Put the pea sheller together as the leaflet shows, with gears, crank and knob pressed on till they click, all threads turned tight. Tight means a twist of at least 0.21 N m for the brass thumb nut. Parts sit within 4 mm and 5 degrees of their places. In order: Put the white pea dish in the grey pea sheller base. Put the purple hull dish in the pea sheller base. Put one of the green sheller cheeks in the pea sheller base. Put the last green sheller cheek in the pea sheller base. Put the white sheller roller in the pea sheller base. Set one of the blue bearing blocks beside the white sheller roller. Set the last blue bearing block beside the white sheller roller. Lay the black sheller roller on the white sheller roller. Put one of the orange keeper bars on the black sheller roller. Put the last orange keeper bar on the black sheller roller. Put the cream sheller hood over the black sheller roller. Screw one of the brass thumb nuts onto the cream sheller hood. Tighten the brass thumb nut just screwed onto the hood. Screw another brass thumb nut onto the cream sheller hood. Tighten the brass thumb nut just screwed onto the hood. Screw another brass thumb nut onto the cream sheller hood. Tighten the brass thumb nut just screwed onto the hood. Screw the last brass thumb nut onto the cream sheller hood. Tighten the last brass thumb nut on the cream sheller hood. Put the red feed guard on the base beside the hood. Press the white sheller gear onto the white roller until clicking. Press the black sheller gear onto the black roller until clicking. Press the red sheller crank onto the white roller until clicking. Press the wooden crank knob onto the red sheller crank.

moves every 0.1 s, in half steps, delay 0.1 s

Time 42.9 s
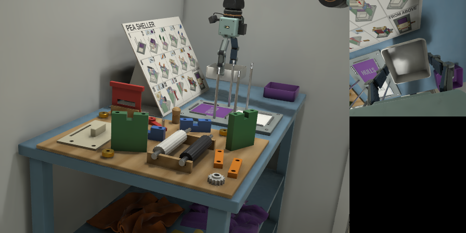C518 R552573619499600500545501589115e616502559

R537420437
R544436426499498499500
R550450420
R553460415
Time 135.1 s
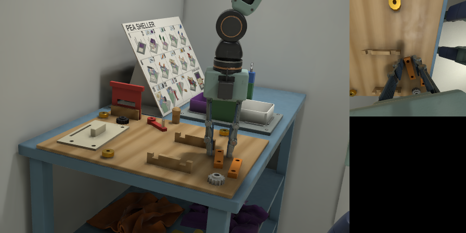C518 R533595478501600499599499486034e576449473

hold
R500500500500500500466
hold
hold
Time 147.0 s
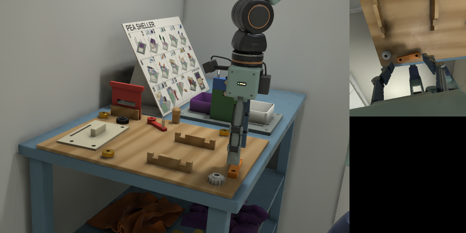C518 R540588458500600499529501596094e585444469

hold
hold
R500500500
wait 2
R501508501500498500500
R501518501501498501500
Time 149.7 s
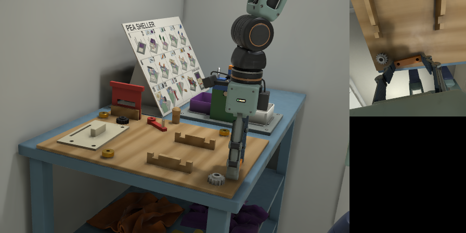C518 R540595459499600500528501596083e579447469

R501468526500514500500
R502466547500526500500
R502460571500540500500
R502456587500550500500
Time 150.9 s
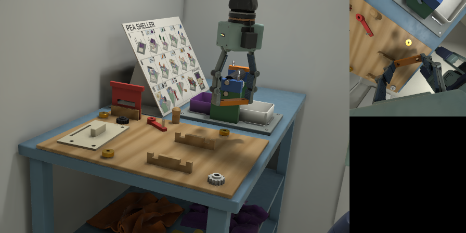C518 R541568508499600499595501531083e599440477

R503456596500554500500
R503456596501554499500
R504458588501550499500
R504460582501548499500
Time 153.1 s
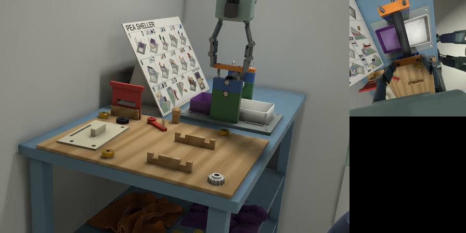C518 R543557544500600500591500459083e593444487

R500510500
R500510500
R500512500
R500512500
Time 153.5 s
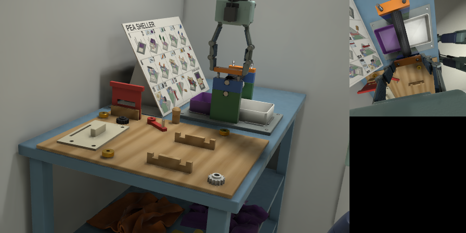C518 R543560544500600500591500459083e591445487

R500510500
R500510500
R500510500
R500512500
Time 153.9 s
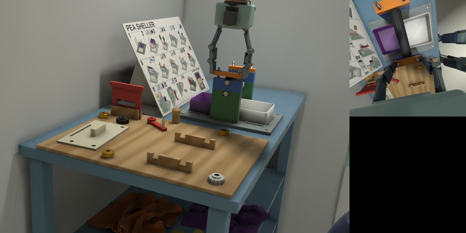C518 R543562544500600500591500459083e590445488

R500510500e501502510
R500508500
hold
R500500500
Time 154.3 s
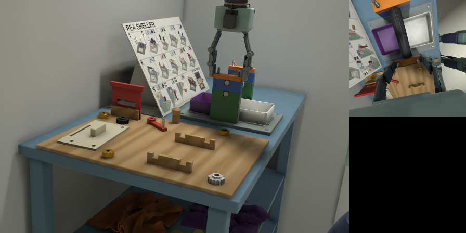C518 R543564544499600500591501459083e591445489

hold
hold
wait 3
R500500500500500500511
hold
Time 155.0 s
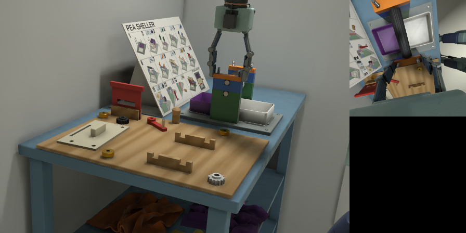C518 R543564544500600500591500459083e591445489

hold
hold
hold
R500492500
R500480500
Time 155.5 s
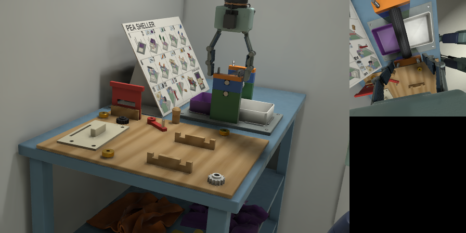C518 R543564544500600500591500459094e591445489

R499458499
R495442497499500499460
R481448490499500499460
R464472481500498500460
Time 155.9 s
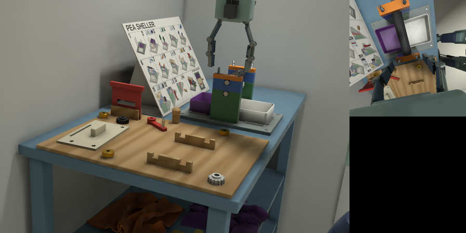C518 R542555544500600500591500459093e593444487

R442498469500498500460
R424518461500498500461
R412530453
R409532453500498500500
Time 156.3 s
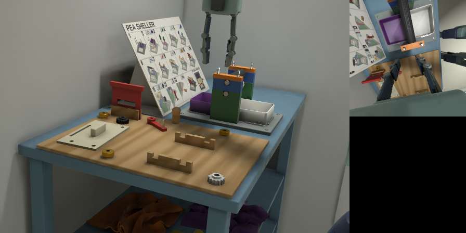C518 R531553538500600500592500460044e589445486

R409532453
R410532454500498503500
R411532451500496503500
R412530453
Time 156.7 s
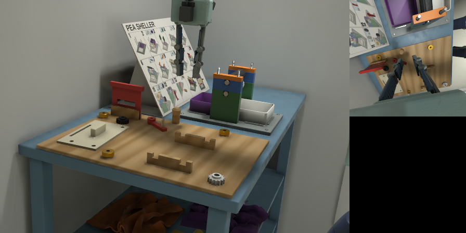C518 R510561527500600500592500461034e576451486

R408532451
R409532453500498500500
R412532453
R412532453500498503500
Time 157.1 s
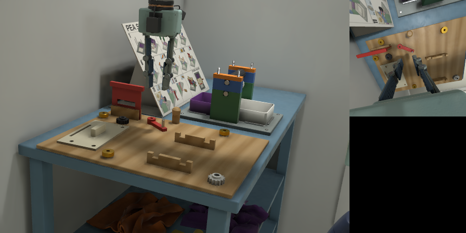C518 R488568515501600499593499463034e559463485

R409532450
R411530451500498503500
R417530456500496503500
R424528461
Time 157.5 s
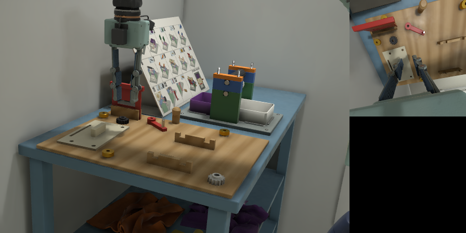C518 R469575504500600499593499464034e546478482

R444528470
R466530483
R484524491
R496514498
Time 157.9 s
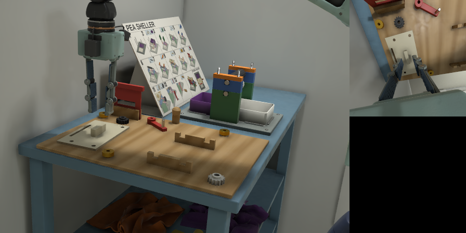C518 R459581499500600499594500465034e540487480

R500506500
hold
hold
hold
hold
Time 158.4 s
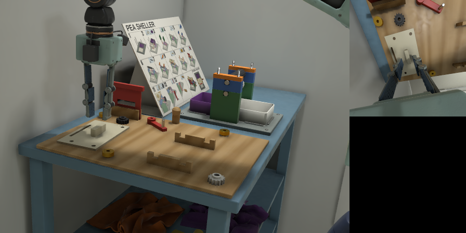C518 R458583499499600499594500465034e540488480

R500510500
R500524500
R500536500
R500540500
R500534500
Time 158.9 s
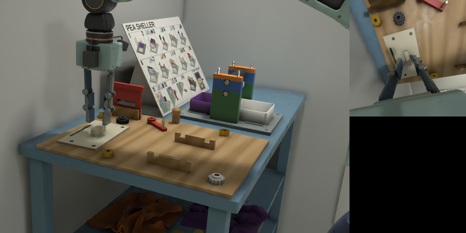C518 R458587499499600499594500465034e539490480

R500524500
R500512500
hold
hold
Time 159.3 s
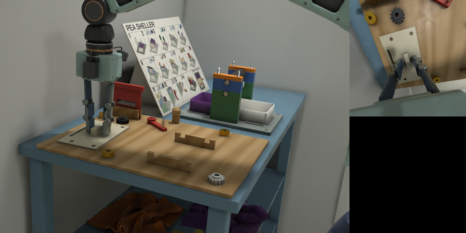C518 R458593499499600499594500465034e538492481

R500498500500500500466
hold
hold
hold
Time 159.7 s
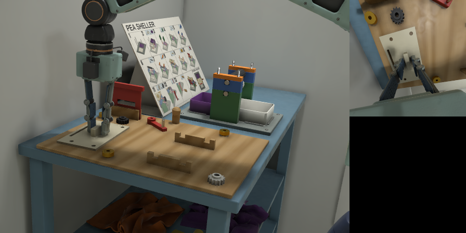C518 R458593499499600499594500465014e538492481

hold
hold
hold
hold
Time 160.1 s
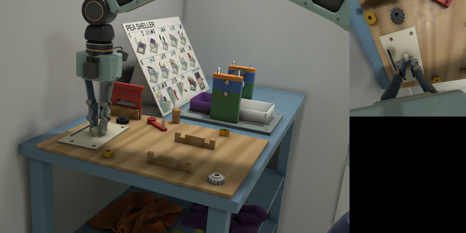C518 R458593499499600499594500465013e538492481

R500488500
R500470500
R503442503500496500500
R508418506500490500500
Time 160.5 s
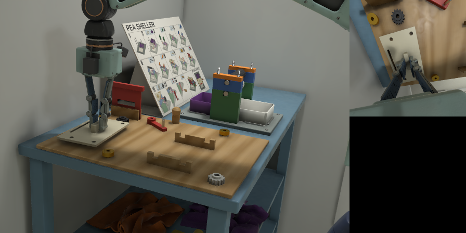C518 R458588499500600499594500465013e539491480

R523404517500478500500
R540406526500464500500
R553424535500450500500
R564446544501440499500e554438533
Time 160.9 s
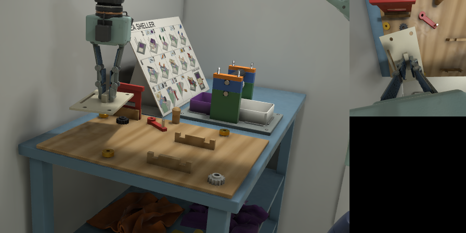C518 R464569503499600499599501486013e545479482

R570464548500436497500
R568472546499436499500
R567474547500434500500
R570474548500432500500
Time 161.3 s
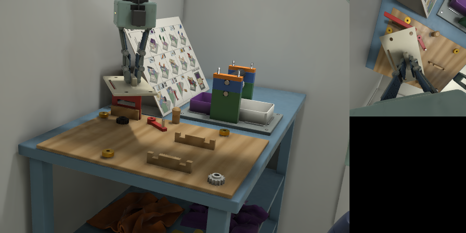C518 R479562513499600499594501535013e558466489

R568474546500436497500
R570474548500434497500
R570474548499434499500
R571474546500434500500
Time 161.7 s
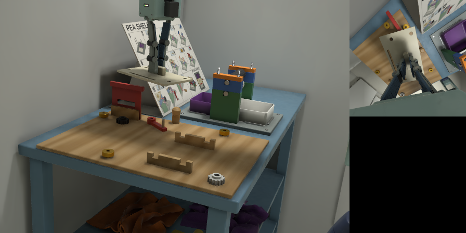C518 R494556524500600500565500576013e570458494

R571474546500434500500
R567476545499434499500
R567476547500434497500
R568476546501434499500
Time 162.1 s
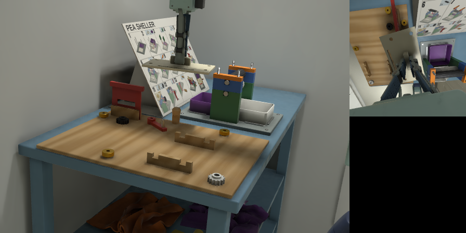C518 R511551535500600500514500599013e584451498

R571474546500432500500
R571474546499434499500
R570474548499434499500
R568474546500434500500
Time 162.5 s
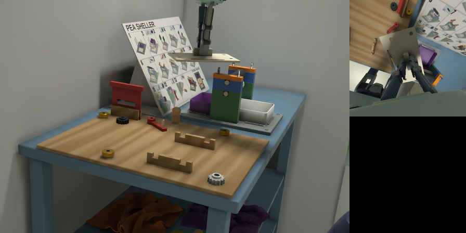C518 R525546544500600500470500595013e592448499

R570474548500434500500
R570476545501434499500
R567478545501436499500
R560486540499440499500
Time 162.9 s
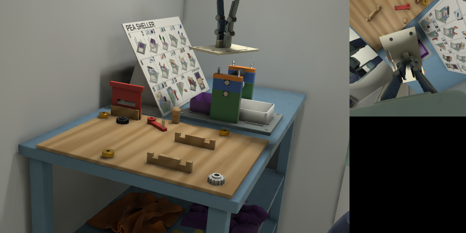C518 R540541554500600500428500570013e601446499

R552510537499450499500
R538534528500464500500
R519546512501480499500
R508546503501490499500
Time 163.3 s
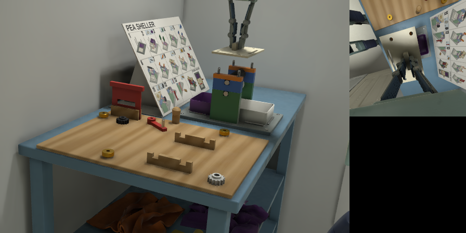C518 R550546562500600500409500542013e606446502

R503532500
R501512499
R500502500
hold
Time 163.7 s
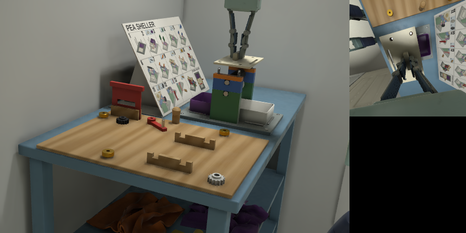C518 R550551562500600500408500540013e605447503

hold
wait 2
R500500500
R500504497
R500508497
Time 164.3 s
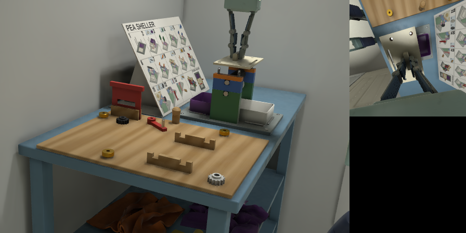C518 R550551562500600500409500540013e605447503

R501510499500502500500
R501510499
R500508500
R500508500
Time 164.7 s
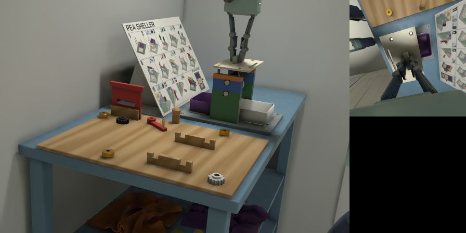C518 R550554561500600500409500541013e605447504

R500510500
R500508500
R500508500
R500508500
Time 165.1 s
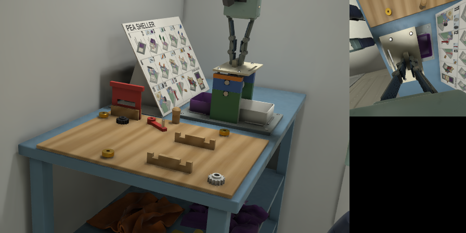C518 R550556561500600500409500541013e605448505

R500508500
R501506499
R501504499
hold
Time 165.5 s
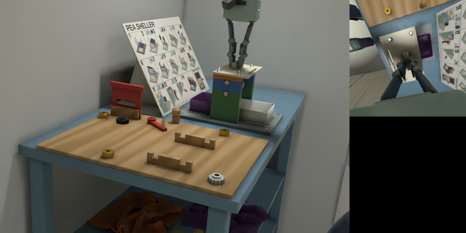C518 R550558562500600500409500541013e604448506

hold
R500498500
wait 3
R500500500500500500521
hold
hold
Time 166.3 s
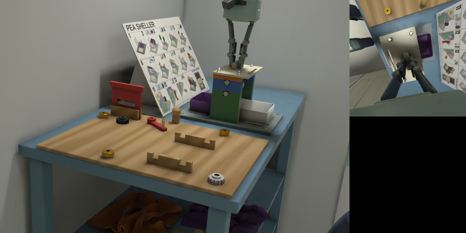C518 R550558561500600500409500541014e604448506

hold
hold
hold
R500498500
R500490500
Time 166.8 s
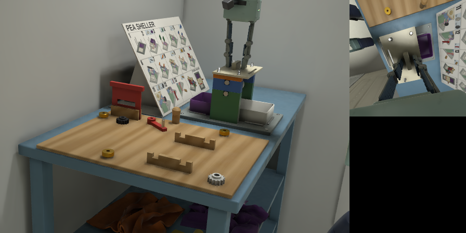C518 R550558561500600500409500541034e604448506

R500478497500498500510
R498460486500496500500
R492450470500494500500
R486464443500488500500
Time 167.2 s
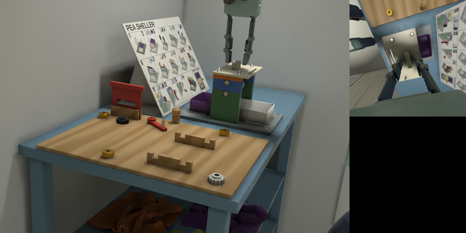C518 R550553560500600500408500540045e605447503

R482488420500480500500
R478502404500476500500
R477510400497476500500
R477518400497476500500
